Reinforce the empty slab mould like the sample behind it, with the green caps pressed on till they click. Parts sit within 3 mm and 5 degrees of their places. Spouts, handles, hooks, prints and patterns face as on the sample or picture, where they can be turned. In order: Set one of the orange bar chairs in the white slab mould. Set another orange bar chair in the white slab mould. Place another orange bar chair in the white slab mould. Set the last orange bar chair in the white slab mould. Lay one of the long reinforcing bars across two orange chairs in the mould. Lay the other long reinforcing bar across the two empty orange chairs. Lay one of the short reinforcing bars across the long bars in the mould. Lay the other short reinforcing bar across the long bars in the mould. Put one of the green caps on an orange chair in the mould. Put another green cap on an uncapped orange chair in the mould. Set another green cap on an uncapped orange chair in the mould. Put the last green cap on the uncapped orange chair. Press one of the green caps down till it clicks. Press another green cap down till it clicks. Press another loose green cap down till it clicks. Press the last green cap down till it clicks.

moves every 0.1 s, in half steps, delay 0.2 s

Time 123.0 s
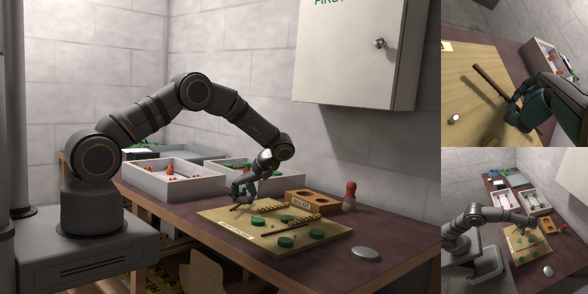C509 R522587520503600506412500547000t515531590i516547591m505538553e483506475

R468394536500504500500
R446402561500508502500
R427418579503510504500
R412442596503514504500
R405462603503514504500
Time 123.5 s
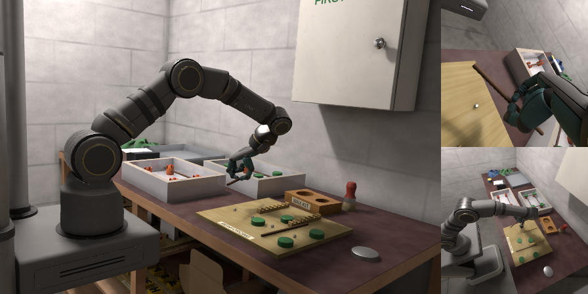C509 R518569525504600506413500549000t515531590i516547591m505538553e477498474

R402480608503516504500
R400490608503516504500
R400496608503516504500
R400498608503516504500e461498534
R400498610503516504500e462502538
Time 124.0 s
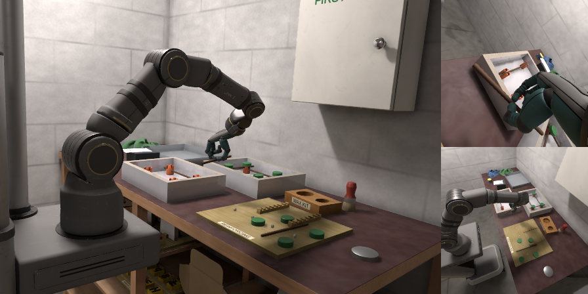C509 R500561545502600507418498557000t515531590i516547591m505538553e469493477

R400498610505516503500e463508540
R400498610505516503500
R402500608505516503500
R402498608503516504500
R402502608503516504500
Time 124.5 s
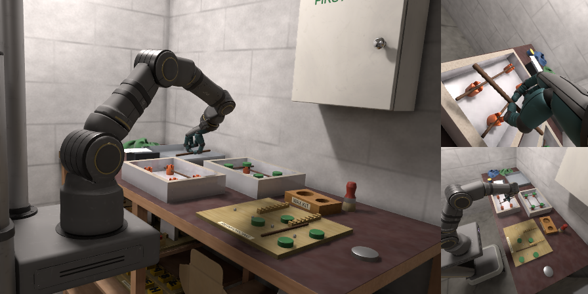C509 R480561567501600508425495566000t515531590i516547591m505538553e462494485

R400508608502516502500t501504499i500496498
R402518606504516501500
R410532598504514501500
R420546586504512501500
R441558566502508502500
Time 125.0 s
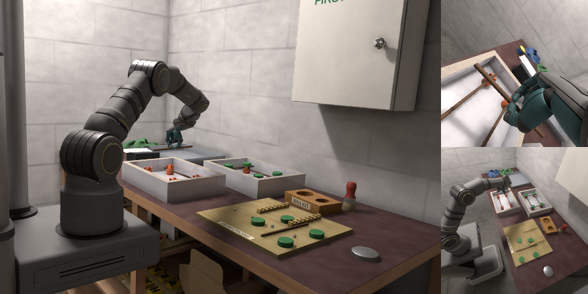C509 R461562589500600509432493573000t515531590i516547591m505538553e455500495

R458564547
R478558526
R490548512
R497530505
hold
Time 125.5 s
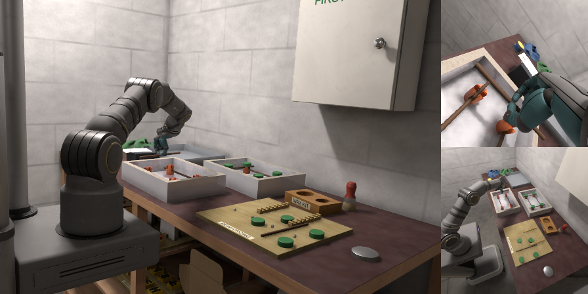C509 R448573602500599510437492577000t515531590i516547591m505538553e451512504

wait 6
R502498498
hold
hold
R502510498499496504500
R502522498497494507500
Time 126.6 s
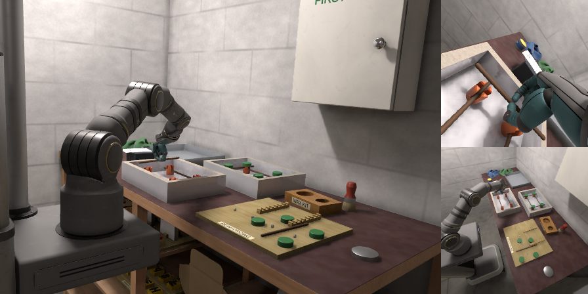C509 R448577603500599510437492577000t515531590i516547591m505538553e451513505

R504530497
R504530499497496505500
R502526500
R500524498
R500522498
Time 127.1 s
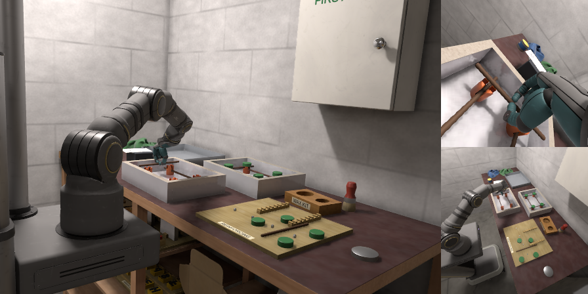C509 R448581603497600509435491575000t515531590i516547591m505538553e453517506

R500520498
R502514498
R502508500
hold
hold
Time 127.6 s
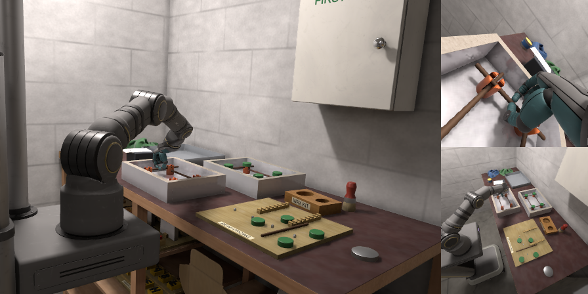C509 R448586603496600508434491575000t515531590i516547591m505538553e453520507

hold
Rt500502499
Rt500501500i500499500
Rt500499500i500501500
Rt500499500i500502500
